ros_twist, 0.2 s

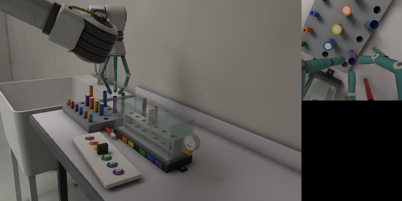R 607 -193 128, 0 0 -100, 96 -27 0, 27, tips 0 -21 200, 17 10 199, -17 10 199. Base. Camera -109 -895 411, 77 56 -30, 60 -80 5

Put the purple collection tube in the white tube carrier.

twist: {linear: {x: 0.001, y: 0.000, z: -0.037}, angular: {x: 0.01, y: 0.00, z: 0.04}}
gripper: {position: 0.027}
thumb: {thumb_x: 0.000, thumb_y: 0.000, thumb_z: 0.000}
index: {index_x: 0.000, index_y: 0.000, index_z: 0.000}
middle: {middle_x: 0.000, middle_y: 0.000, middle_z: 0.000}
cmd_vel: {linear: {x: 0.000, y: 0.000}, angular: {z: 0.00}}
